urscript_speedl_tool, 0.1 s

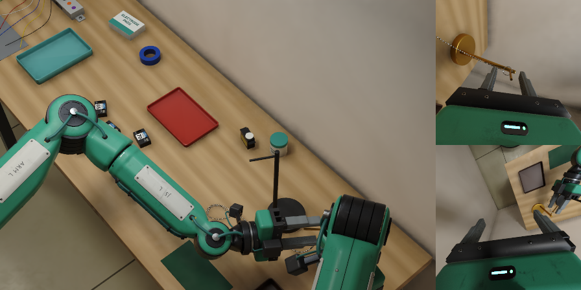R 161 1083 526, 0 100 0, -47 0 88, 110. L 144 1293 762, 98 12 16, 10 -98 18, 50. Camera 1438, -3 79 61, 100 4 0

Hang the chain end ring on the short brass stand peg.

speedl(in_tool([0.000, 0.000, 0.000, 0.00, 0.00, 0.00]), a=5) # right
rq_move(0) # right
speedl(in_tool([0.022, 0.006, -0.135, 0.00, 0.00, 0.00]), a=5) # left
rq_move(140) # left
